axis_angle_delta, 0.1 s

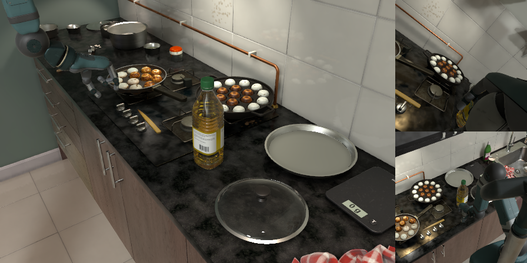R 515 78 228, 22 8 -97, 97 6 22, 23, tips 15 20 125, 16 72 126, 6 44 74. Base. Camera 464 -922 708, 25 80 -55, 95 -32 -3

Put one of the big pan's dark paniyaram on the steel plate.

position: 0.4 -0.3 0.2; rotation: -0.09 0.40 -0.91 0.7; gripper: 1.9; thumb: 0.0 0.4 -0.1; index: 0.0 -0.8 -0.1; middle: 0.1 0.0 0.0
